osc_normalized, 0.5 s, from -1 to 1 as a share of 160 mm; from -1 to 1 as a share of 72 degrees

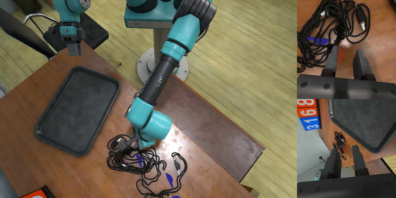R 504 -370 314, 77 5 -63, -63 -4 -77, 26. L 843 -68 195, 23 -45 -86, -90 -44 -1, 31. Camera 900 29 907, -33 -9 -94, -10 99 -6

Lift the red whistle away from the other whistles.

[0.000, 0.000, 0.000, 0.000, 0.000, 0.000, 0.45, 0.055, 0.024, -0.283, 0.001, 0.007, 0.012, 0.33]
